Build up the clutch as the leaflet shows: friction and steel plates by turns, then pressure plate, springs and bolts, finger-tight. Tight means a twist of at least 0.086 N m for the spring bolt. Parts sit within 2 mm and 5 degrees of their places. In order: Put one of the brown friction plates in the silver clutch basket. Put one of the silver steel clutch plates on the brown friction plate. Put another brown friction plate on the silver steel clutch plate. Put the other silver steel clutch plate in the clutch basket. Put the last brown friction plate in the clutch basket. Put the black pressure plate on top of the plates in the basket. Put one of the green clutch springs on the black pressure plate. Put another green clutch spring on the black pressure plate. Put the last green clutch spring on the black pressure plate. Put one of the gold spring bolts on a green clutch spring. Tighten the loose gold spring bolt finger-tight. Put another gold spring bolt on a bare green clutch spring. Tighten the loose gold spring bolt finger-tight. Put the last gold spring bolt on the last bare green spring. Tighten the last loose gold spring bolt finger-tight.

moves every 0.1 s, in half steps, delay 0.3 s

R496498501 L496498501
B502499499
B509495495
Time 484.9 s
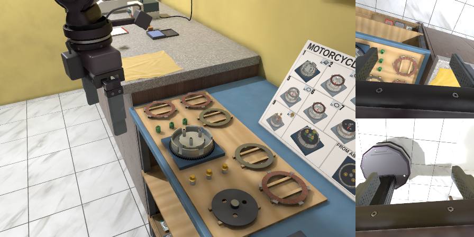C534 R468572358500600500557500418110e431477296 L433572453500600500443500582110e366489481

B518490491
B526486487
R509504499 L509504499 B533482483
B538478480
B542476478
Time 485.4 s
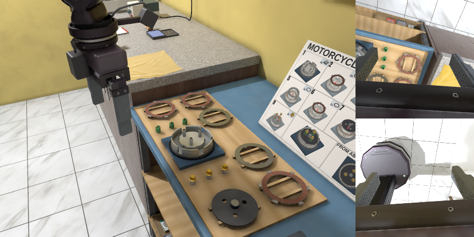C534 R472571356500600500556500417110e435477296 L440572452500600500444500583110e372489481

B544475477
B544475477
B542476477
B539478479
B535480482
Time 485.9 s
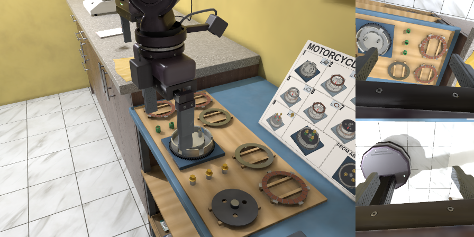C534 R498572347500600500549500413110e453477290 L473573445500600500451500587110e405489480

B529484485
B522488489
B513493493
hold
hold
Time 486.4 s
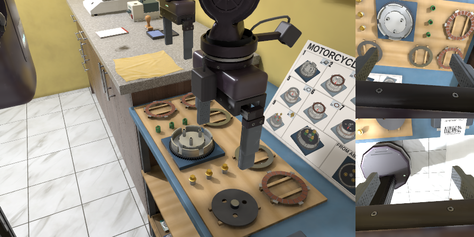C534 R518572338499600500542500409110e470477283 L500573437499600500458500591110e436489477

hold
hold
hold
hold
hold
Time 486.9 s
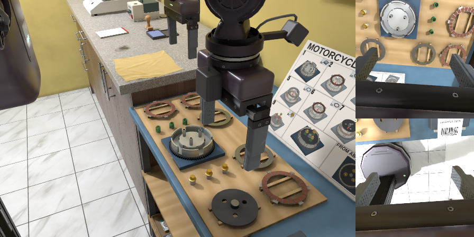C534 R518571337500600500542500409110e472477282 L501572436500600500458500591110e441489477

hold
hold
hold
R497500501 L497500501
R500512500e506510506 L500512500e504514495
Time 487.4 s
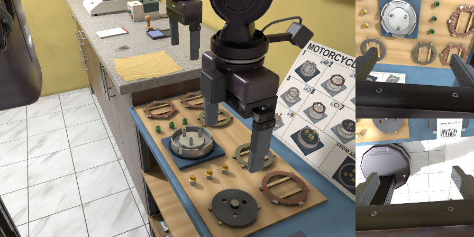C534 R520572337500600500542500409110e472477283 L503573436500600500458500591110e441489476

R498526499e504528506 L498528499e503530497
R496538501e505540504 L496540501e503542499
R496542501e505540504 L495544502e503544499
R496540501e505540504 L495540502e503544497
R497530501e502534505 L497530501e501536496
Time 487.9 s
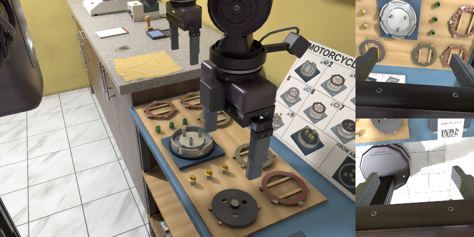C534 R519576337500600500542500409110e473480283 L502577436500600500458500591110e441493476

R497512501e502518505 L497514501e501520496
hold
hold
hold
hold
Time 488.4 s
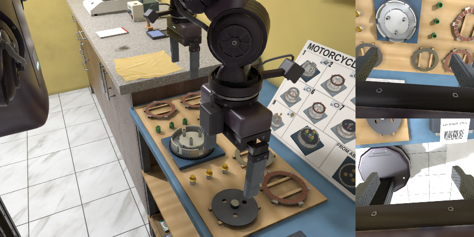C534 R520584337500600500542500409110e472490283 L502585436500600500458500591110e441502476

hold
hold
R499498497
R500498494503498499500
R503496491507496498500
R505496485507494498500
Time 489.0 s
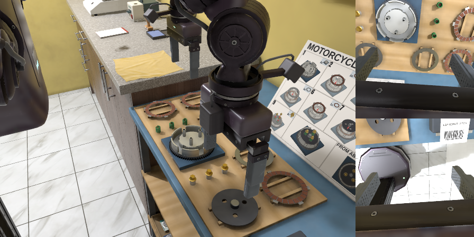C534 R520584337500600500542500409110e472490283 L502585436500600500458500591110e441502476

R507498481507494498500
R507500481509494499500
R507502481511490498500
R507504481514488497500
R506508483516486497500
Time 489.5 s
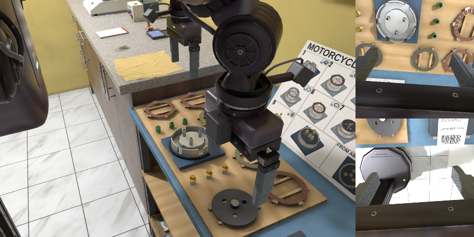C534 R522584333501600506546505411110e470493278 L502585436500600500458500591110e441502476

R505512487516482497500e492544469
R503518492517478495500e496554471
R503522499519476494500e497558473
R502526507521474495500e500562477
R498528516521468495500e507566481
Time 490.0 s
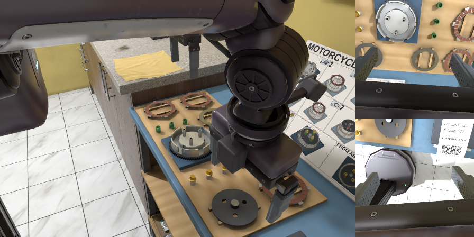C534 R524587328501598521558517421110e465503269 L502585436500600500458500591110e441502476

R496532528522464493500e514574486
R496534541521460488500e521574495
R494534553522456487500e528576504
R492532563522452487500e536574511
R491528573521446484500e544572520
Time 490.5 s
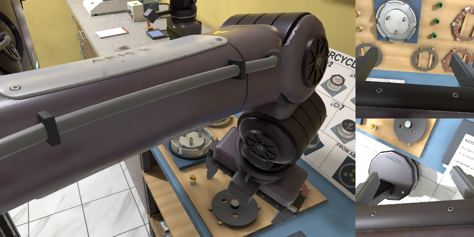C534 R525595333497591541580527446110e465520263 L502585436500600500458500591110e441502476

R489526579519444481500e550562526 L497498501
R487522584518442479500e555550535
R488516587516438474500e561538543
R484512586514436473500e561528549
R484508581512436472500e563520556
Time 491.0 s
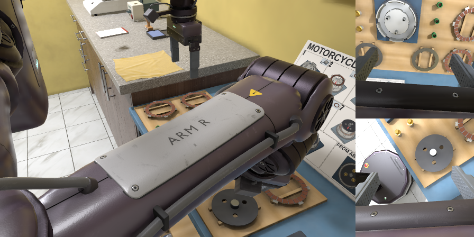C534 R523604352485583554598520498110e474538266 L502585436500600500458500591110e441502476

R484506575509436469500e563508561
R485506567507434469500e559492561
R490504558504436470500e557484565
R493500549501438468500e553476566
R498498540499438468500e547466566
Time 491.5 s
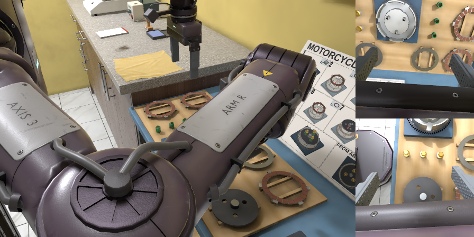C534 R520607374473582550582492557110e490544280 L502585436500600500458500591110e441502476

R504496529496440469500e539456563
R510496519492444469500e534452559
R516494510489448471500e525450560
R521490506489452473500e519446554
R525486501490456475500e513452547
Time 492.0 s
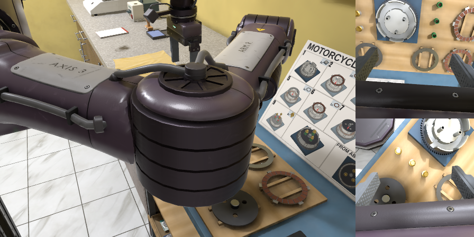C534 R520608385473591533530476592110e503536296 L502585436500600500458500591110e441502476

R527484495487462476500e508454543
R526484492487466478500e504454542
R527482490488470481500e502460537
R527482489489474483500e499464532
R523484489490478486500e498468529
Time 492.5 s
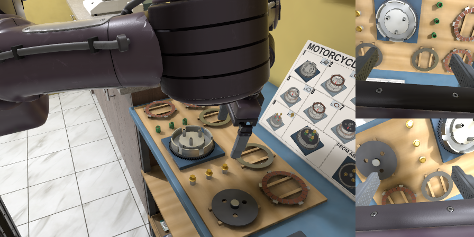C534 R527605386486598513483485597110e507522309 L502585436500600500458500591110e441502476

R518484492491482488500e498474525
R513486492493488491500e499482521
R508490494494492494500e500488517
R503494497
hold
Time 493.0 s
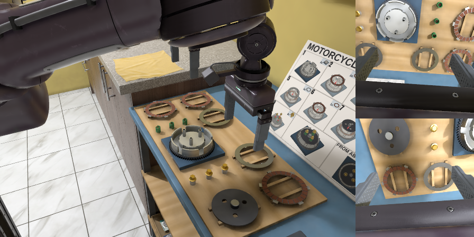C534 R535601383498600502461497592110e506512316 L502585436500600500458500591110e441502476

hold
hold
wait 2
R494498500
hold
hold
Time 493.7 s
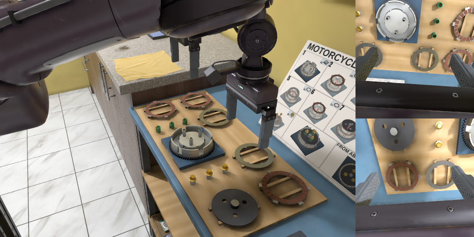C534 R536600382500600500458500591110e506510317 L502585436500600500458500591110e441502476

R506512502500500500460 L501510504500520500460e501490490
R515532501500500500460 L505524510500544500460e503488486
R525554501500500500460 L512540515500570500460e507498488
R536568500 L516552521500592500500
R542576500501500498460 L519564524500602500500
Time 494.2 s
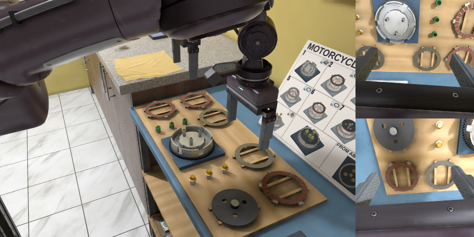C534 R536601382500600500458500591110e506511317 L503586436500600500464500593110e441501476

R547578500499500497465 L521574529499604497460
R551574501 L521578529499602497471
R555566501 L523576532500602500500e529544491
R553554500 L523574530501604498500e530564498
R549542500 L525574532501604498500e528572499
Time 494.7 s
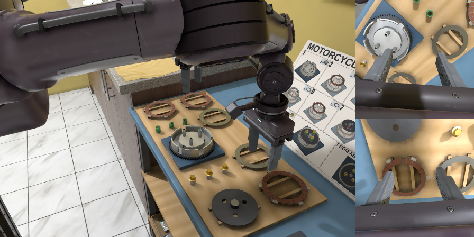C534 R547620382500600500459500591063e510521325 L508602442500600500547500588066e444503473

R535528502e503540539 L527570537500602500500
R522516499e499532527 L534562542500602500500e528550476
R510506497 L538550543499604497500e525556479
L534540542499604497500e520558480
L529530538501604498500e519558477
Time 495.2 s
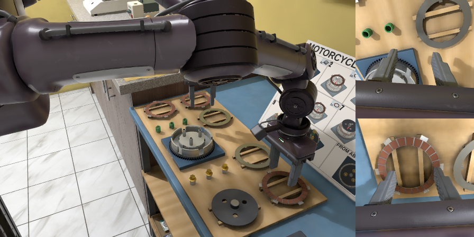C534 R562635383500600499459500591057e511532336 L517625453499600500600501500051e452517471

L523522532501598498500e516556480
L517516523501580498500e513544477
R494500500500498500500 L508512513501556498500e511536481
L502504507501528498500e507520488
R496498499 L497500503500508500500
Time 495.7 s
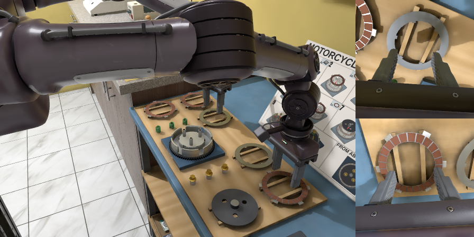C534 R563635383500600500459500591057e511533337 L526635463500600500558500419051e456531467

L496498499500502500500
hold
hold
hold
L493498502
